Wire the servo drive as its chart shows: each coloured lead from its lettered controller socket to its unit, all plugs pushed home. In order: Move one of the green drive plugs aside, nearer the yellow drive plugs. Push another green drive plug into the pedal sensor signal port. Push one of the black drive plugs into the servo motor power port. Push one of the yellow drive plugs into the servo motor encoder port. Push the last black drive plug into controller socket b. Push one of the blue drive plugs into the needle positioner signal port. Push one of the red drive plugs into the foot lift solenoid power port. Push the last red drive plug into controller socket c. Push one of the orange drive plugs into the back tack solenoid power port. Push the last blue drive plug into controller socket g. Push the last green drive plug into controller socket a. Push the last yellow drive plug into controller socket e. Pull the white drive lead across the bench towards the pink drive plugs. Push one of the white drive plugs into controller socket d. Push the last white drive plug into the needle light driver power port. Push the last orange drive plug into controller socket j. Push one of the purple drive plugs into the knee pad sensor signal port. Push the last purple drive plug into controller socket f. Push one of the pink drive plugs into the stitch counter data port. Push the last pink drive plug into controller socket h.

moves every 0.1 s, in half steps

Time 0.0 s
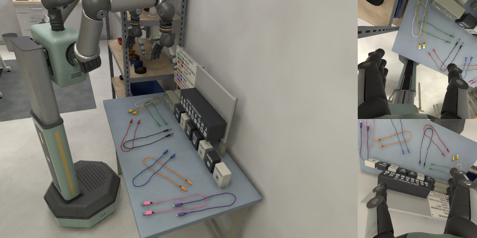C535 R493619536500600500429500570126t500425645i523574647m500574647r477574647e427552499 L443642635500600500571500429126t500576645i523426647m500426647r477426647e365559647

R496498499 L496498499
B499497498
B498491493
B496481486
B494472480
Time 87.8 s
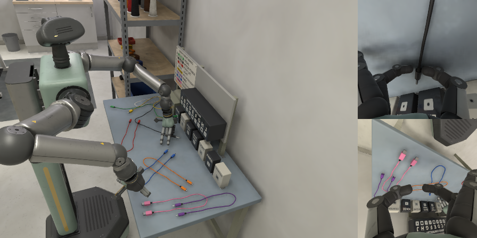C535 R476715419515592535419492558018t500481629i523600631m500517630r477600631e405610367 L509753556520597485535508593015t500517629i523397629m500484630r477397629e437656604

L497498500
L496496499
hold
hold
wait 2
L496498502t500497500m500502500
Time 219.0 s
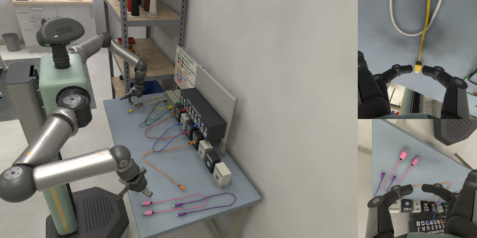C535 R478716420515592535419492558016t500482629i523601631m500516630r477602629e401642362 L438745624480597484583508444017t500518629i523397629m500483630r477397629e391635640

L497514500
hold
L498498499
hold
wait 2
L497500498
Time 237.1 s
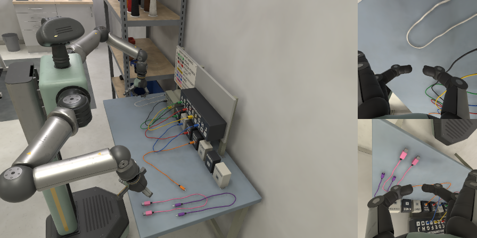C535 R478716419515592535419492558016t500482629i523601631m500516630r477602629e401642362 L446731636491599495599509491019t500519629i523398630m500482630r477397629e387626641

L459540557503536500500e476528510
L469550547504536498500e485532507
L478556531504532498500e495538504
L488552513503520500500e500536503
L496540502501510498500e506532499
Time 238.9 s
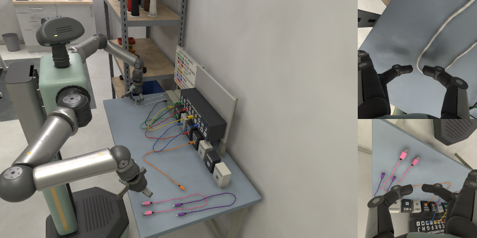C535 R478716420515592535419492558016t500482629i523601631m500516630r477602629e401642362 L438749647490600501592509461017t500519629i523401633m500484630r477398630e383638643

L493506500499500502500t500501500i500496497m500500501r500499500
L493506500t500499501i500498498
L497508500t500500501i500496496m500498501
L497508500
L498508499
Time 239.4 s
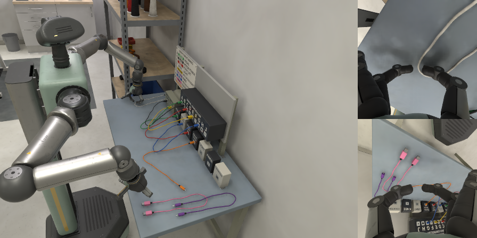C535 R478716420515592535419492558016t500482629i523601631m500516630r477602629e401642362 L437751647490599500592510461016t500518629i523398629m500484631r477398630e384639643

L498508499
L498508499
L498508499e502512501
L498508499e499518502
L497510500
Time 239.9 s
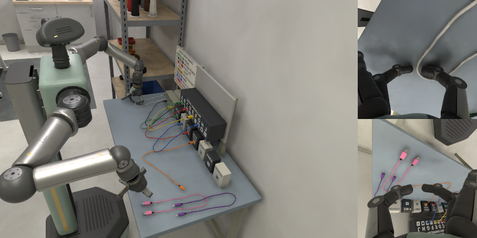C535 R478716419515592535419492558016t500482629i523601631m500516630r477602629e401643362 L438753647490600500592509461014t500516628i523397629m500484631r477398630e384641643

L497498500e506494499
L494496501
hold
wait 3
Lt500497500m500503500
L497500500t500495500m500505500
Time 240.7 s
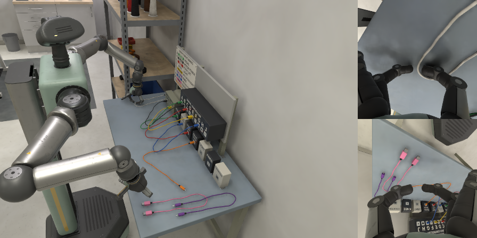C535 R478716419515592535419492558016t500482629i523601631m500516630r477602629e401642362 L437753647490599500592510461015t500517629i523397629m500485630r477398630e384640643

hold
Lt500496500m500505500
Lt500497500m500505500
Lt500497500m500505500
Lt500497500m500505500
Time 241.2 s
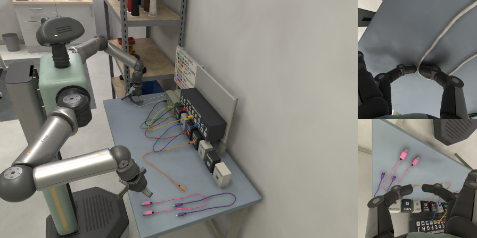C535 R478716420515592535419492558016t500482629i523601631m500516630r477602629e401642362 L437753647490599500592510461003t500512629i523397629m500491631r477398630e384640643

Lt500496500m500504500
Lt500496500
Lt500496500m500505499
Lt500499499m500503498
L497502500t500496497i500503503m500508495r500501501
Lt500493495i500505505m500513492r500504503
L497496500502500504500t500492495i500506505m500514491r500507506
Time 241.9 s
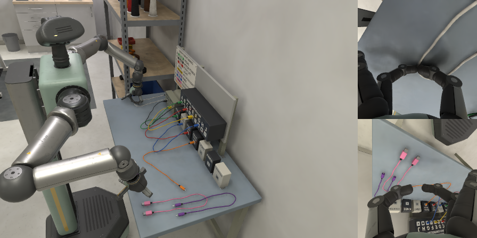C535 R478716419515592535419492558016t500482629i523601631m500516630r477602629e401642362 L437753647490599500592510461000t500510629i523398630m500494631r477399631e384640643

L497494500507500515500i500506505r500507505
L498494499511500523500i500506505r500506505
L500492497511500525500i500507505r500507505
L500488500513500527500r500507504
L500488500513500527500i500506504r500505503
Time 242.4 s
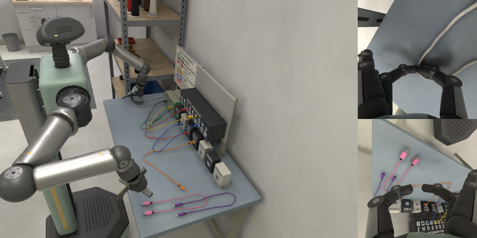C535 R478716420515592535419492558016t500482629i523601631m500516630r477602629e401642362 L437751647470595509588531463000t500510629i523409639m500495632r477410639e399640638

L493482495509498521500i500506504r500504503
L481472489505492511500i500506504r500506503e517478493
L466468483500486503500i500504502r500504502e484468508
L451474475500482500500i500501500r500501500e463478518
L444484472500478500500r500502501e453490521
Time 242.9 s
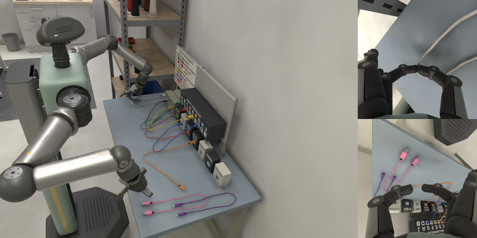C535 R478716419515592535419492558016t500482629i523601631m500516630r477602629e401642363 L432745644460591510587541471000t500510629i523416643m500495632r477417643e401636637

L443490469499476502500i500503501r500504502e454496519
L444494468499478502500i500504502r500504502
L446494466500478500500i500505502
L447496464500476500500i500504502r500502501
L450496459498476499500i500504501
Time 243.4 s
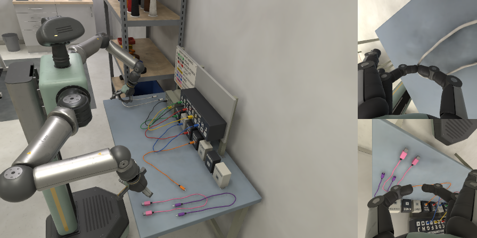C535 R478716420515592535419492558016t500482629i523601631m500516630r477602629e401642362 L415743634459591501591541493000t500510629i523420644m500495632r477420644e387636642

L458496453497478500500i500502501
L467496447499478502500
L478498442500478500500
L488498437500478500500
L497498436499476502500
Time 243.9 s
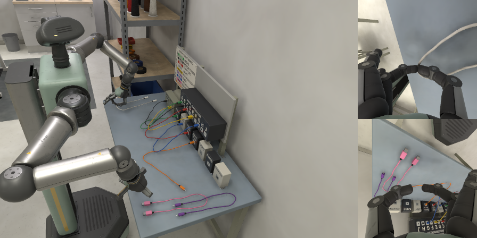C535 R478716420515592535419492558016t500482629i523601631m500516630r477602629e401642362 L408742619460591492591540512000t500510629i523422645m500495632r477421645e379637643

L505498437497476500500e512500497
L511500439498478499500
L516498440500478500500
L517498438500478500500
L519500440498478499500
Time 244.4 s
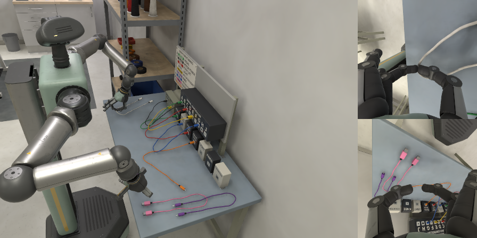C535 R478716420515592535419492558016t500482629i523601631m500516630r477602629e401642362 L412742601463591484586541531000t500510629i523422645m500495632r477421645e384639643

L519500440498476499500
L518498441500476500500
L518498441500478500500
L518500441498478499500e523506495
L519500440498478499500e525508493
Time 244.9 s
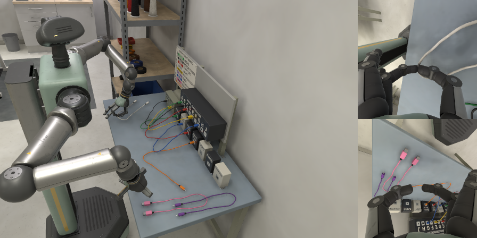C535 R478716419515592535419492558016t500482629i523601631m500516630r477602629e401642362 L417742585467591476577540549000t500510629i523422645m500495632r477421645e390641641

L520498441498478499500e527508493
L520498441498476499500
L519498442500476500500
L520500441500478500500
L522500442498478499500
